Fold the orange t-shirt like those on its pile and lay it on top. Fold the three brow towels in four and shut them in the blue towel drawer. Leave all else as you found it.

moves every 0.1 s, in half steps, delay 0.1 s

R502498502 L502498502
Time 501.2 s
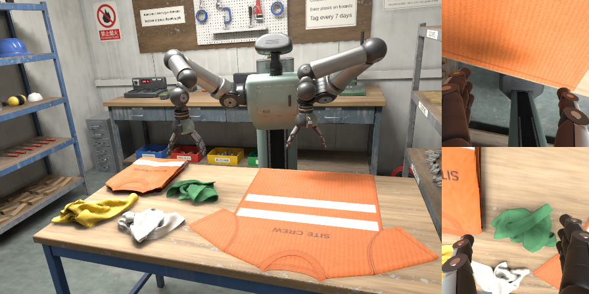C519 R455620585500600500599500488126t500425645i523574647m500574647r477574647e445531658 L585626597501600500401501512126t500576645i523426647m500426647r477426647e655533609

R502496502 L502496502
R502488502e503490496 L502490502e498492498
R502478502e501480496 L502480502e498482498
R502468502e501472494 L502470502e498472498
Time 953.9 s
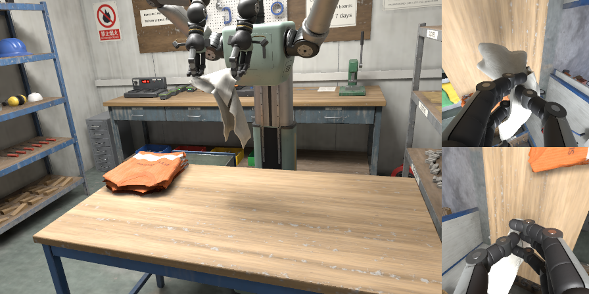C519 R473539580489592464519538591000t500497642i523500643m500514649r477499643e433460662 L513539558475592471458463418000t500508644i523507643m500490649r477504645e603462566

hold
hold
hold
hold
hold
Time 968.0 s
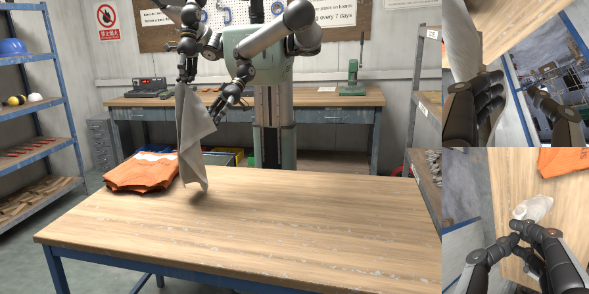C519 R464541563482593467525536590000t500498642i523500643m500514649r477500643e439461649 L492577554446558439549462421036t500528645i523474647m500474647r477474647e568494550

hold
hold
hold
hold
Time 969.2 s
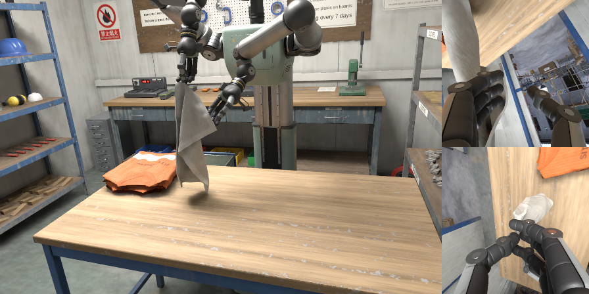C519 R464541563482593467525536590000t500498642i523500643m500514649r477500643e439461649 L492577554446558439549462421036t500528645i523474647m500474647r477474647e568494550

hold
hold
hold
hold
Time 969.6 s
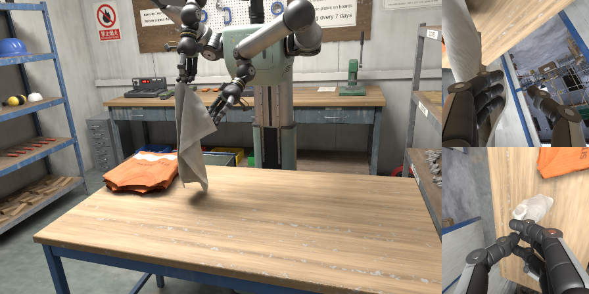C519 R464541563482593467525536590000t500498642i523500643m500514649r477500643e439461649 L492577554446558439549462421036t500528645i523474647m500474647r477474647e568494550

hold
hold
hold
hold
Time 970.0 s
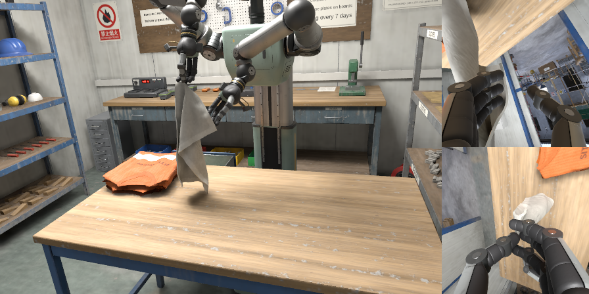C519 R464541563482593467525536590000t500498642i523500643m500514649r477500643e439461649 L492577554446558439549462421036t500528645i523474647m500474647r477474647e568494550

hold
hold
hold
hold
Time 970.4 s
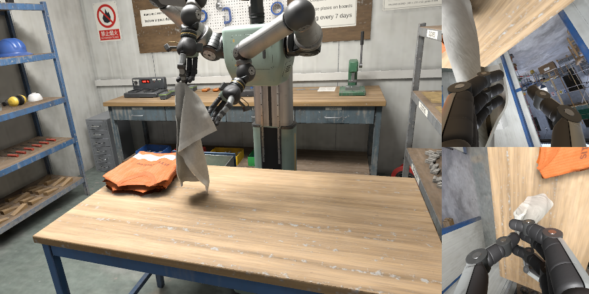C519 R464541563482593467525536590000t500498642i523500643m500514649r477500643e439461649 L492577554446558439549462421036t500528645i523474647m500474647r477474647e568494550

hold
hold
hold
hold
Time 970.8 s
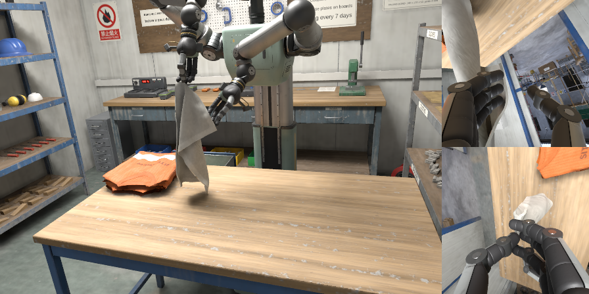C519 R464541563482593467525536590000t500498642i523500643m500514649r477500643e439461649 L492577554446558439549462421036t500528645i523474647m500474647r477474647e568494550

hold
hold
hold
hold
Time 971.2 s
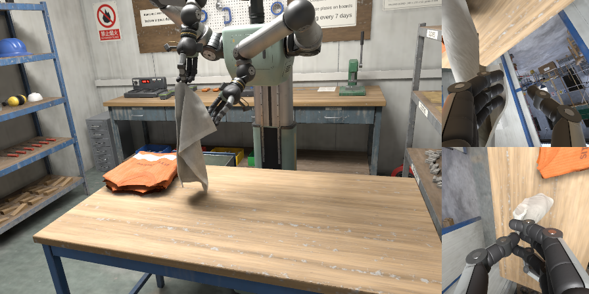C519 R464541563482593467525536590000t500498642i523500643m500514649r477500643e439461649 L492577554446558439549462421036t500528645i523474647m500474647r477474647e568494550

hold
hold
hold
hold
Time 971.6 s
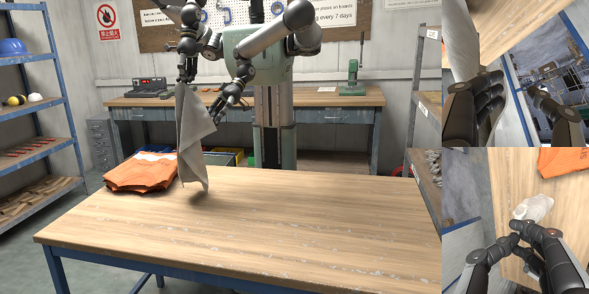C519 R464541563482593467525536590000t500498642i523500643m500514649r477500643e439461649 L492577554446558439549462421036t500528645i523474647m500474647r477474647e568494550

hold
hold
hold
hold
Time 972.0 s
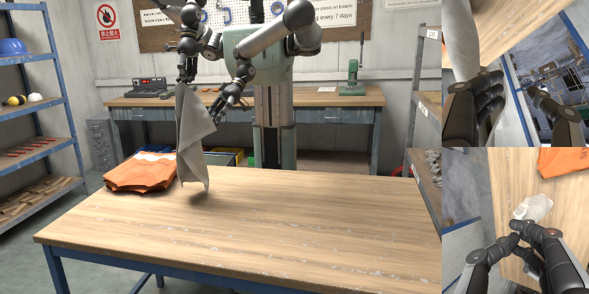C519 R464541563482593467525536590000t500498642i523500643m500514649r477500643e439461649 L492577554446558439549462421036t500528645i523474647m500474647r477474647e568494550

hold
hold
hold
L502502502499506508500e528506489
L500504500499512516500e561518477
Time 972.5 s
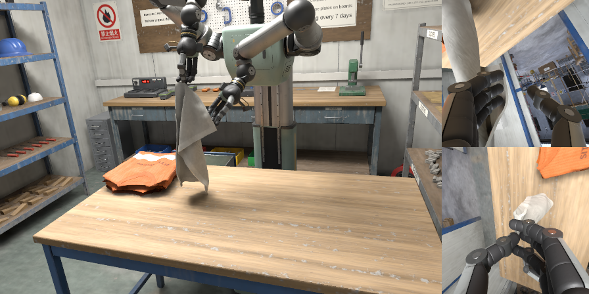C519 R464541563482593467525536590000t500498642i523500643m500514649r477500643e439461649 L492577554446558439549462421036t500528645i523474647m500474647r477474647e568494550

L502504498499514518500e584522473
L503504496498512520500
L502504500499512516500
L502502502499510514500e590528488
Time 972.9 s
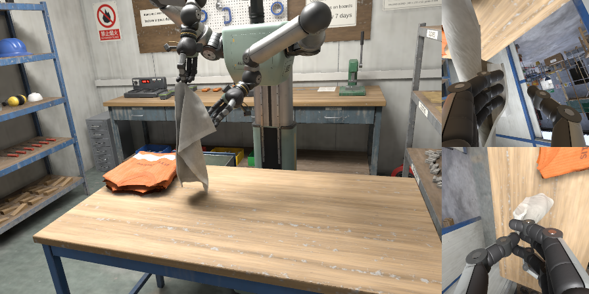C519 R464541563482593467525536590000t500498642i523500643m500514649r477500643e439461649 L491578553434550444546467417036t500528645i523474647m500474647r477474647e583499545

L500498502499510514500e572526493
L498498502500510512500e551524497
L496498499498510514500e533530496
L498500500498510514500e523538496
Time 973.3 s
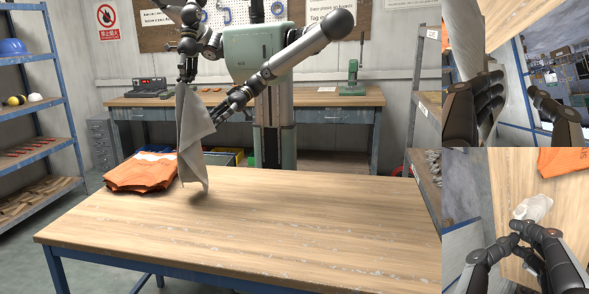C519 R464541563482593467524536590000t500498642i523500643m500514649r477500643e439461649 L492579553427544448544472415036t500528645i523474647m500474647r477474647e598504544

R500498502 L498500498497510516500e523552496
L496500497498512520500e531568496
L499502496498514522500e539572499
L499502496498514522500e540568503
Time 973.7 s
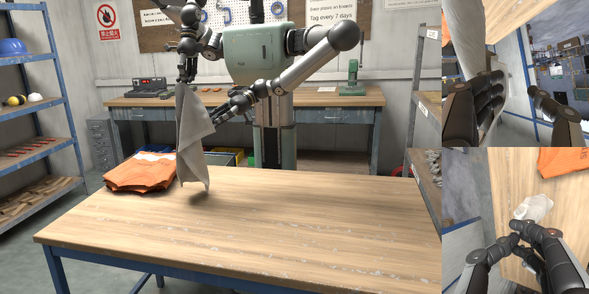C519 R464541563482593467525536590000t500498642i523500643m500514649r477500643e439461649 L491580552419535453540476412036t500528645i523474647m500474647r477474647e604515543

L498504498498512520500e535564506
L496504501498512520500e533560510
L496502501496514520500e530552512
L496504499496514520500e528550513
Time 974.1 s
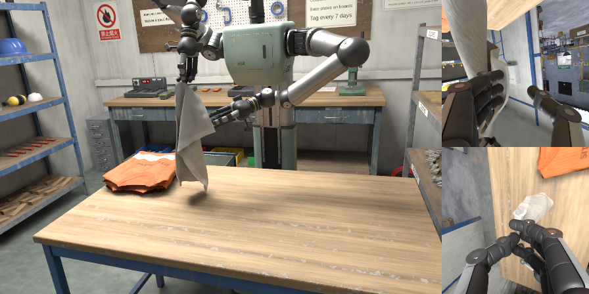C519 R464541563482593467524536590000t500498642i523500643m500514649r477500643e439461649 L490580551410521461535481408036t500528645i523474647m500474647r477474647e612529544

L496502499498512520500e524544513
L496504499499512518500e516542513
L498502502500510512500
L500500502
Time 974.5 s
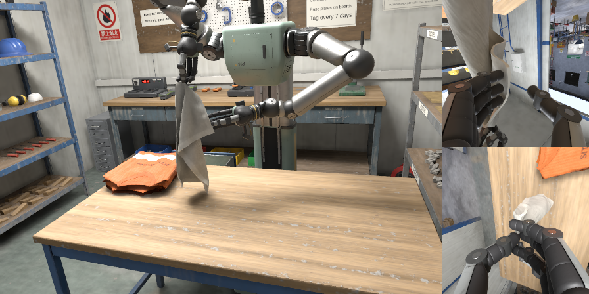C519 R464541563482593467524536590000t500498642i523500643m500514649r477500643e439461649 L489581551405508470529484406036t500528645i523474647m500474647r477474647e617539547

L499500504500502502500
hold
hold
hold
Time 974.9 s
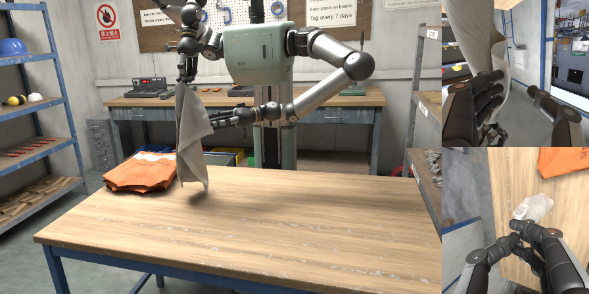C519 R464541563482593467524536590000t500498642i523500643m500514649r477500643e439461649 L489581551404505472527484405036t500528645i523474647m500474647r477474647e618540548

hold
hold
hold
hold
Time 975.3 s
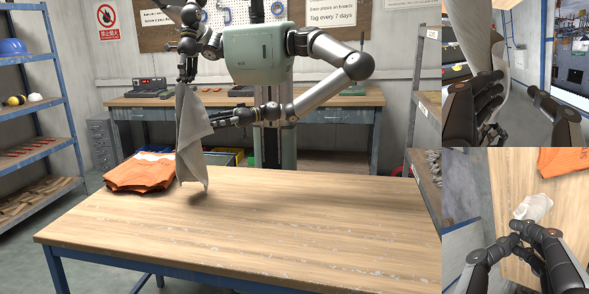C519 R464541563482593467524536590000t500498642i523500643m500514649r477500643e439461649 L489581551404505472527484405036t500528645i523474647m500474647r477474647e618540548

hold
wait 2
L499500506e500508502
L496504509e499516504
L494506511e499522506
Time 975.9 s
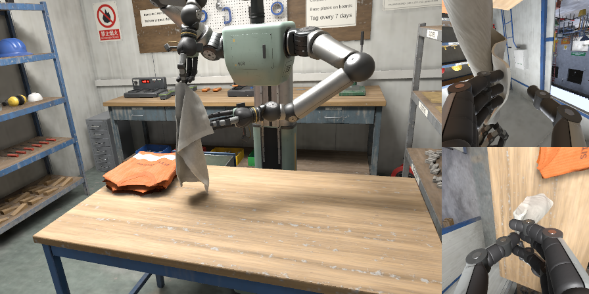C519 R464541563482593467524536590000t500498642i523500643m500514649r477500643e439461649 L488581551404505472527484405036t500528645i523474647m500474647r477474647e618540548

L490506508e495522505
L489508506
L485506503
L482506501
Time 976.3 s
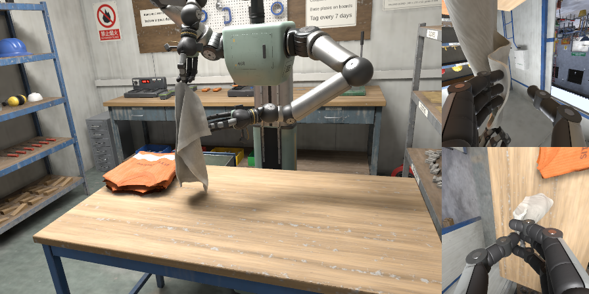C519 R464541563482593467524536590000t500498642i523500643m500514649r477500643e439461649 L486583552404505472527484405036t500528645i523474647m500474647r477474647e617544549

L480506500
L482506501
L486504499
hold
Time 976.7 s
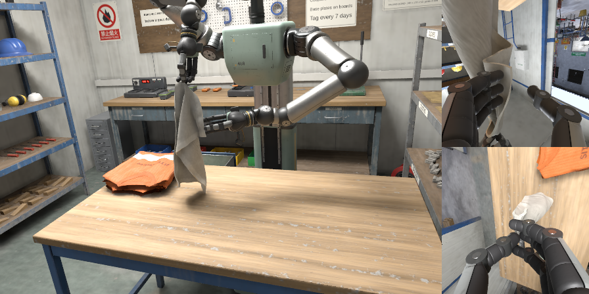C519 R464541563482593467525536590000t500498642i523500643m500514649r477500643e439461649 L482585552404505472527484405036t500528645i523474647m500474647r477474647e613546548

hold
hold
hold
hold
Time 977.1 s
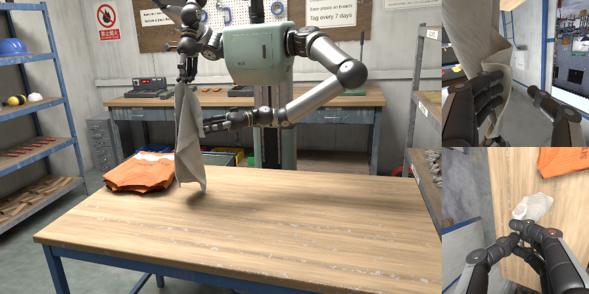C519 R464541563482593467524536590000t500498642i523500643m500514649r477500643e439461649 L481585552404505472527484405036t500528645i523474647m500474647r477474647e612546548

hold
hold
hold
hold
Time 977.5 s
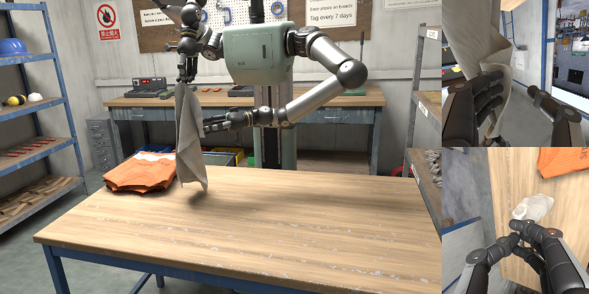C519 R464541563482593467524536590000t500498642i523500643m500514649r477500643e439461649 L481585552404505472527484405036t500528645i523474647m500474647r477474647e612546548

hold
hold
hold
hold
hold
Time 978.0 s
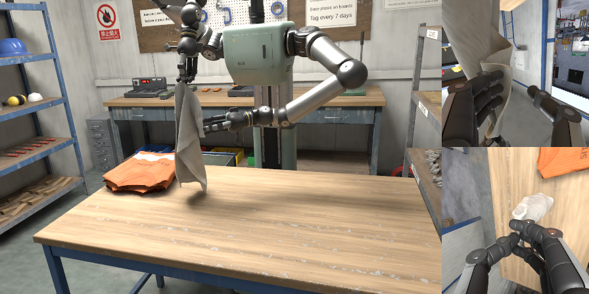C519 R464541563482593467524536590000t500498642i523500643m500514649r477500643e439461649 L481585552404505472527484405036t500528645i523474647m500474647r477474647e612546548

hold
hold
hold
L510500502502508498500
L520500500504516499500
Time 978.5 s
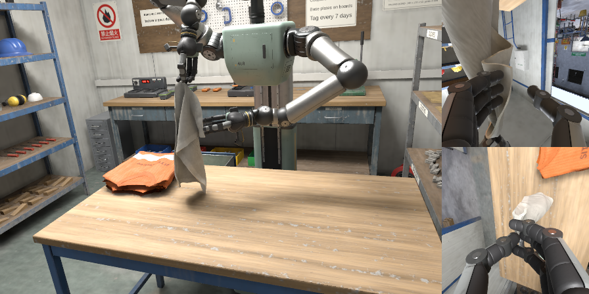C519 R464541563482593467524536590000t500498642i523500643m500514649r477500643e439461649 L481585552404505472527484405036t500528645i523474647m500474647r477474647e612546548

L531498497504520499500
L535498498504520499500
L533498496504520499500
L531500496504520499500t500501500m500499500r500499500
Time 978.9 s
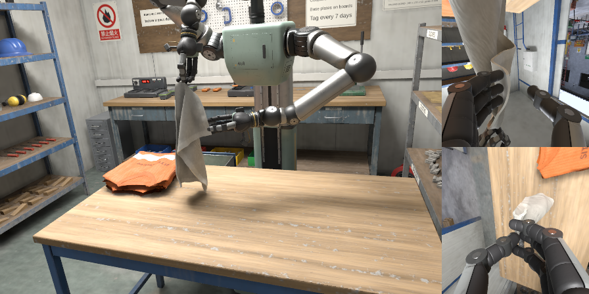C519 R464541563482593467524536590000t500498642i523500643m500514649r477500643e439461649 L487585551401507485514487402036t500528645i523474647m500474647r477474647e620540549

L526500492504524499500
L522500492506528499500i500499500e522482504
L521500487507528497500m500499500r500499500e516486503
L521500484507528497500t500501500m500499500
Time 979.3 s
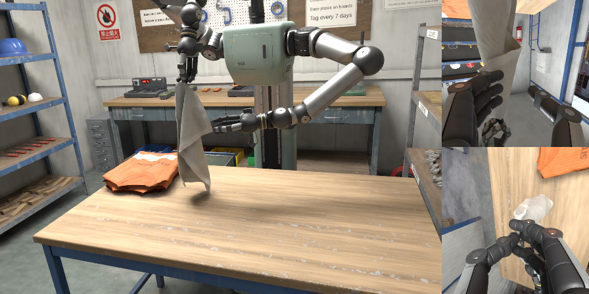C519 R464541563482593467524536590000t500498642i523500643m500514649r477500643e439461649 L493585550400508503496491400037t500528645i523474647m500473647r477473647e626536550

L517500485507528497500i500498500m500498500r500499500
L515500486507528497500i500499500m500499500
L512498488506528499500t500502500i500498500m500498500r500498500
L508498489506526499500m500499500
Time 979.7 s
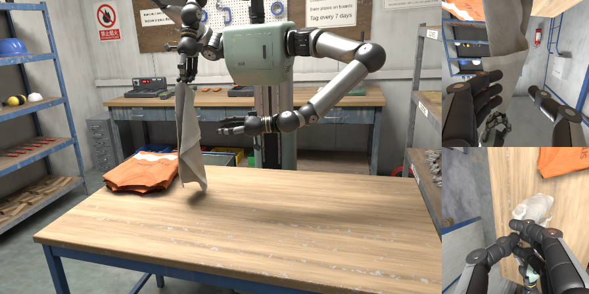C519 R464541563482593467524536590000t500498642i523500643m500514649r477500643e439461649 L497586547403509524476497403039t500529645i523472647m500472647r477472647e627533550

L503500496504516499500r500499500
hold
L501498504
hold
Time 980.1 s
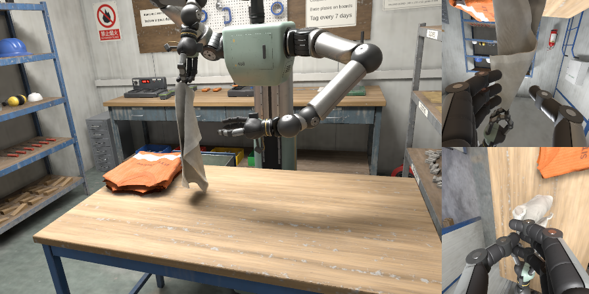C519 R464541563482593467524536590000t500498642i523500643m500514649r477500643e439461649 L498586545407508536463500407042t500530645i523471647m500471647r477471647e624533548

hold
hold
hold
hold
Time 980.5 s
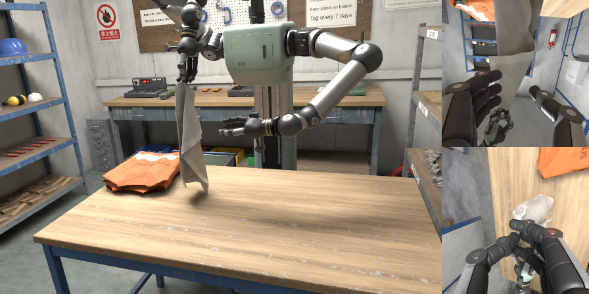C519 R464541563482593467524536590000t500498642i523500643m500514649r477500643e439461649 L499586545407508536464500407042t500531645i523471647m500471647r477471647e624533548

hold
hold
hold
hold
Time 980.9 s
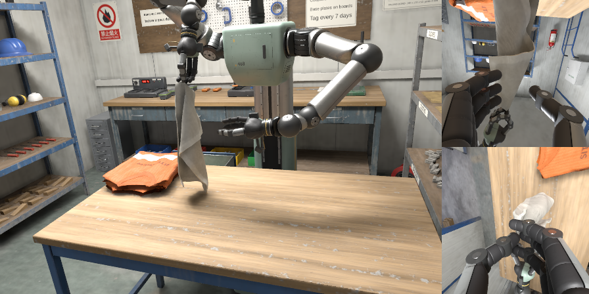C519 R464541563482593467524536590000t500498642i523500643m500514649r477500643e439461649 L499586545407508536464500407042t500531645i523471647m500471647r477471647e624533548

hold
hold
hold
hold
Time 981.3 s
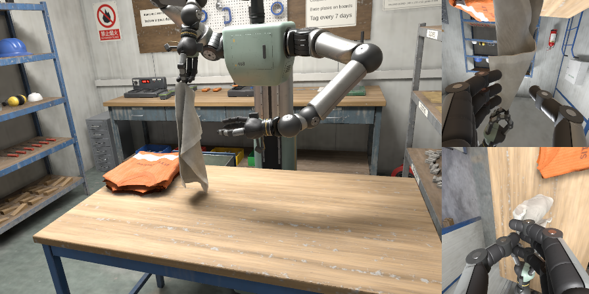C519 R464541563482593467524536590000t500498642i523500643m500514649r477500643e439461649 L499586545407508536464500407042t500531645i523471647m500471647r477471647e624533548

hold
hold
hold
hold
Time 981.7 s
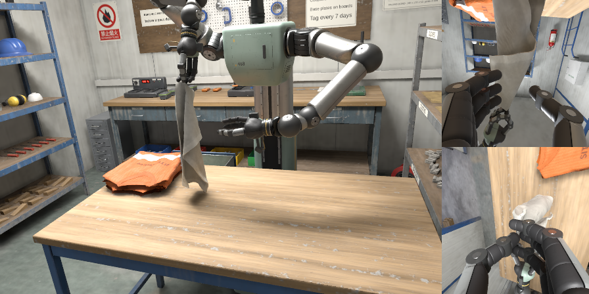C519 R464541563482593467524536590000t500498642i523500643m500514649r477500643e439461649 L499586545407508536464500407042t500531645i523471647m500471647r477471647e624533548

hold
hold
hold
hold
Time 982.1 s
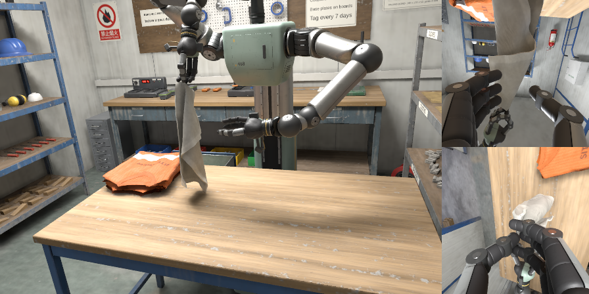C519 R464541563482593467524536590000t500498642i523500643m500514649r477500643e439461649 L499586545407508536464500407042t500531645i523471647m500471647r477471647e624533548

hold
hold
hold
hold
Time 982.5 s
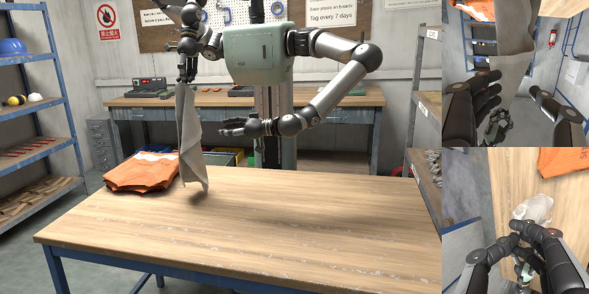C519 R464541563482593467524536590000t500498642i523500643m500514649r477500643e439461649 L499586545407508536464500407042t500531645i523471647m500471647r477471647e624533548

hold
R500498502499510496500 L503498509498492498500
R500496500495518493500 L504496511498484498500
R500496500495522493500 L508496514500480498500
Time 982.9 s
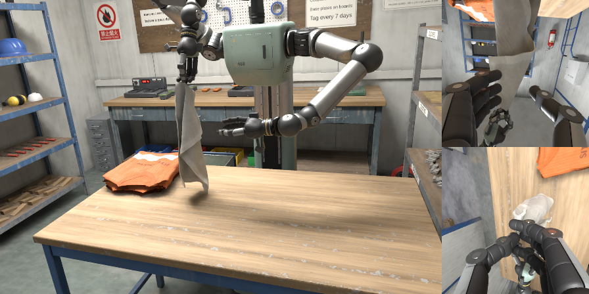C519 R464541563482593468527536589000t500498642i523500643m500514649r477500643e439461649 L499586545406509534466500406042t500531645i523471647m500471647r477471647e625533549

R500496500495522493500 L511494516500480498500
R500496498495522493500t500508496m500485494 L513494519499480496500
R500496498495522493500 L511494518499480496500
R500496498497520493500e511492496 L511494518500480498500
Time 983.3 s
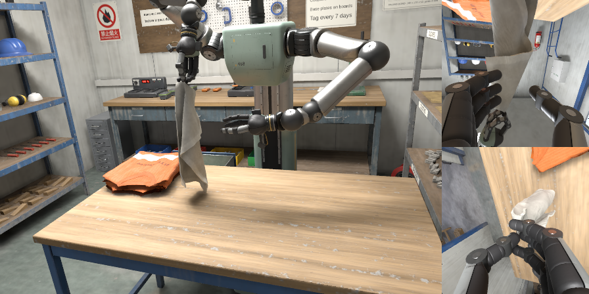C519 R464541562482593467544538582000t500498641i523500643m500514649r477500643e439462648 L501585548403511520480501402042t500531645i523471647m500471647r477471647e632532552

R499496496495520493500e518484499 L511494520500480498500
R499494494495522493500 L510492522501480496500
R501494496496522491500t500506497r500499500 L510494522499480496500
R499496496496520491500 L507494519498480498500
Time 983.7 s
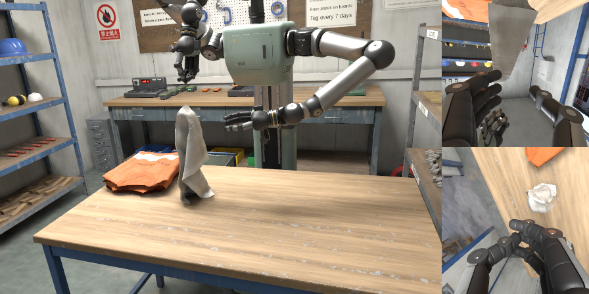C519 R465540560481593467558537572000t500500641i523500643m500511648r477500643e442460648 L503584551401513505496501400042t500531645i523471647m500471647r477471647e638532555

R497496495495520493500i500499500 L503494519500480498500
R499494496495522493500m500487495 L498494520500480498500e494508499
R501494496495522493500t500506497 L496494520500482498500m500499500r500499500
R501496496497522493500 L494494521500484498500
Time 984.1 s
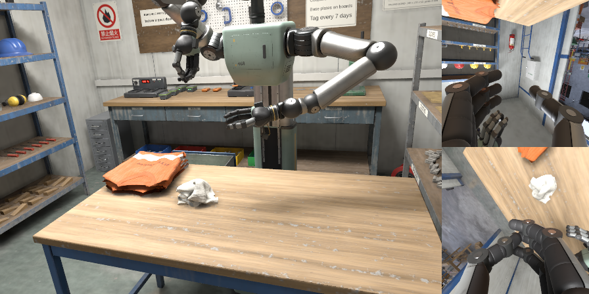C519 R464539559481593467571536561000t500500640i523500643m500511648r477499643e442461646 L504583555402515489511501401042t500531645i523471647m500471647r477471647e639533556

R501496496497520493500t500501500i500503502m500491497r500503502 L494494523498484498500
R501496496495520493500t500494503i500506503m500495498r500506503 L490494523498484498500
R499496496495522493500t500494503e507498493 L488494522500484498500t500501500i500499500
R499494496495522493500t500495502e515490497 L488494522500484498500
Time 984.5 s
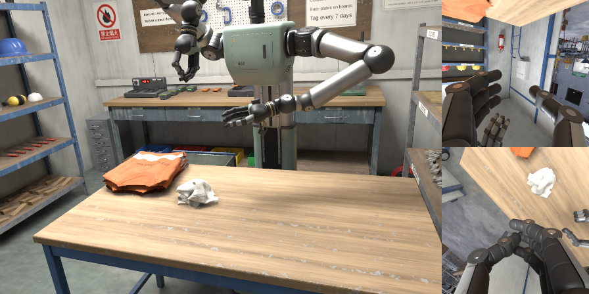C519 R465538557481593468581533548000t500499641i523502644m500511648r477501645e442461644 L503583558404517477523501403042t500531645i523471647m500470647r477470647e637537555

R498494498495520493500e516486501 L488496520500482498500
R500496500495520493500 L489496518498482498500
R500496498495522493500m500496499 L491494519498484498500t500501500i500499500m500499500r500499500
R498498500495522493500 L491496515500484498500
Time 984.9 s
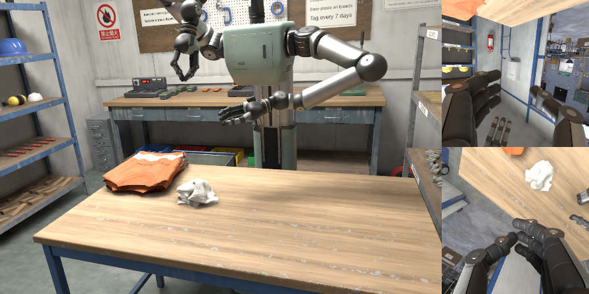C519 R465538556481593468590530533000t500494643i523505646m500509647r477505646e445459645 L500582562408519465535500406043t500531645i523470647m500470647r477470647e630543553

R500498500495520493500 L494498511500484498500
hold
R499498504500504498500 L499498506500496500500
Rt500501500
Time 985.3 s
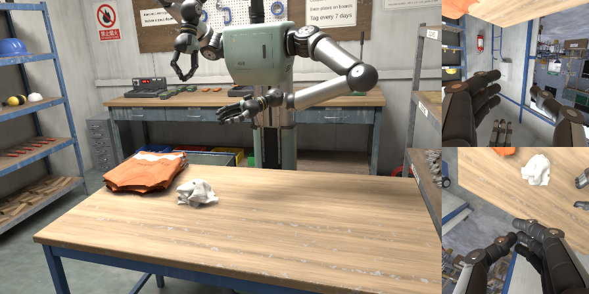C519 R465538555481593468594527520000t500494643i523505646m500508648r477505646e445460644 L499582563412521457544500410044t500532645i523470647m500470647r477470647e623551553

hold
hold
hold
Rm500496498
R499500504 L497500504
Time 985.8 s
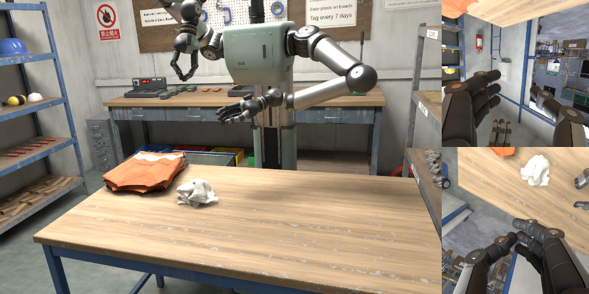C519 R465537555481593469595526519000t500494643i523505646m500509648r477505646e445460643 L499582563413521456545500411044t500532645i523470647m500470647r477470647e623551553

hold
L499498504
R499498504
hold
R497504506500496500500 L500500502499502494500
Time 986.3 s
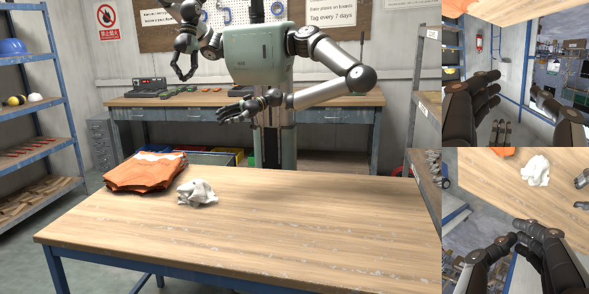C519 R464538555481593469595526519000t500494643i523505646m500508647r477505646e444460644 L499582563412521456545500411044t500532645i523470647m500470647r477470647e623552553

R495514507504490501500t500498501i500502501m500499499r500503501 L503504496501508484500
R492524509506484501500t500495501i500505501m500501499r500505500 L504506491502512476500e526414482
R490532508508482503500t500492501i500507500m500504499r500507500 L506508487503512472500e520400481
R488538510508482503500t500495501i500504500m500502499r500504500 L507512483503510470500e515404486
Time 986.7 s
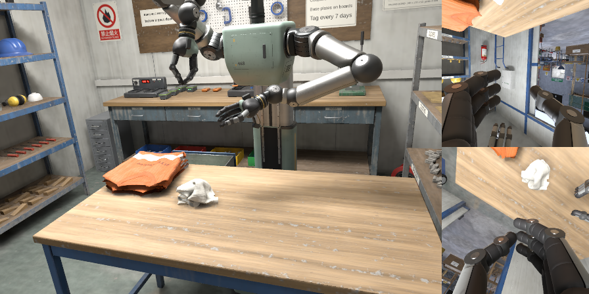C519 R463542556483594470592526528000t500492644i523508646m500509647r477508646e443461644 L500583562413532462539496408045t500532645i523470647m500470647r477470647e626542551

R487542514506484501500t500494501i500505500m500505500r500506501 L509514481503510470500
R487544514506484501500m500502500r500503500e484516497 L509514481503512470500
R487548514508484501500t500494500i500506500m500505500r500506500e489516494 L509516481505512470500
R487552514508482503500t500497500i500503500m500502500r500502500e487520492 L510520479505510470500
